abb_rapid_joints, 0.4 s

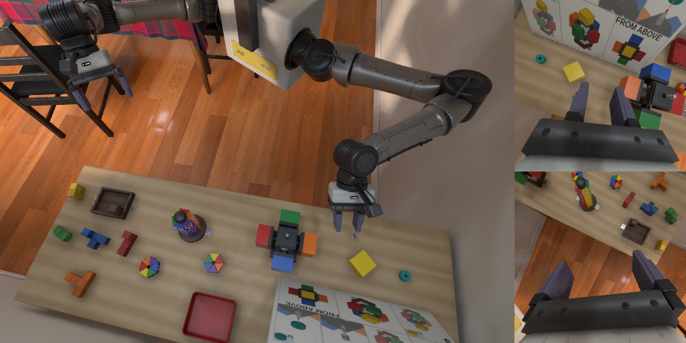R joints 100 28 -64 89 -83 89 1, 560 -59 348, 26 46 -85, 90 -43 4, 94. L joints 54 105 -49 126 -118 72 70, 390 573 193, 52 43 -74, 64 -77 0, 36. Torso joints 195. Base. Camera 647 544 864, -30 -32 -90, -65 75 -5
T_ROB_R: MoveAbsJ [100.2,27.5,-64.3,89.4,-83.1,88.7,0.8], vmax, fine, tool0;
T_ROB_R: g_MoveTo 94.0;
T_ROB_L: MoveAbsJ [54.4,105.3,-48.8,125.8,-118.3,72.4,69.6], vmax, fine, tool0;
T_ROB_L: g_MoveTo 36.2;
Set_torso [195.4];
Set_base [0.0,0.0,0.0];

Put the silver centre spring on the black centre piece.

T_ROB_R: MoveAbsJ [100.3,27.5,-64.3,89.3,-83.1,88.7,0.8], vmax, fine, tool0;
T_ROB_L: MoveAbsJ [52.0,112.3,-65.4,126.7,-130.1,57.5,79.5], vmax, fine, tool0;
Set_base [-0.1,0.2,0.0];
